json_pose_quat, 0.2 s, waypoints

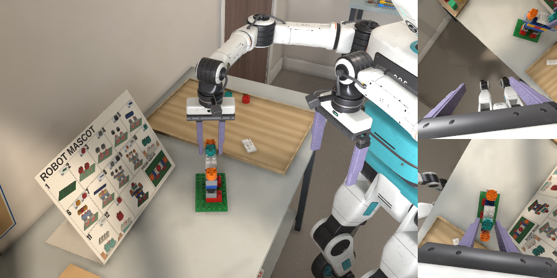R 557 -232 163, 0 0 -100, 92 -40 0, 44. L 368 60 277, 0 0 -100, 0 -100 0, 128. Base. Camera 977 673 1001, -32 -71 -63, -91 42 0
{"right": {"position": [0.557, -0.232, 0.163], "rotation": [0.000, -0.837, -0.548, 0.000], "gripper": 0.044}, "left": {"position": [0.368, 0.060, 0.277], "rotation": [0.000, 1.000, 0.001, 0.000], "gripper": 0.128}, "base": [0.000, 0.000, 0.000]}

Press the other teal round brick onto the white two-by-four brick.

{"right": {"position": [0.557, -0.233, 0.176]}}
